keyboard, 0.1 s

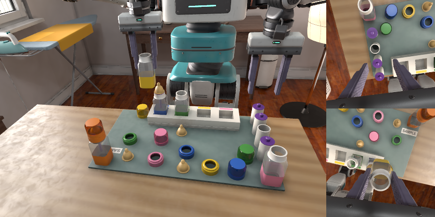R -81 294 716, -1 100 0, -99 -1 11, 51. L 281 349 590, -1 100 0, -98 -1 20, 65. Base. Camera 558, -4 56 83, 100 7 0

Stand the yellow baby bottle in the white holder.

R> d23 s1 e1 x10 L> d6 r1 s3
